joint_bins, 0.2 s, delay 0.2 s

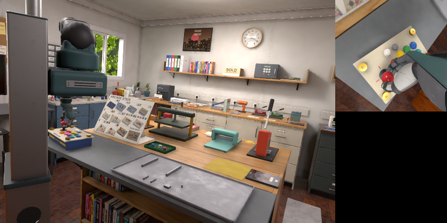R joints -83 70 80 30 150, 125 579 107, -24 56 -80, 32 -73 -61, 27, tips 15 24 124, 24 66 125, 6 66 125. Torso joints 860. Base. Camera -138 -836 452, 58 80 -16, 82 -57 9

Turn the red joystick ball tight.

128 128 128 128 128 84 128 123 128 128 132 128 128 132 128 128 128 128 128
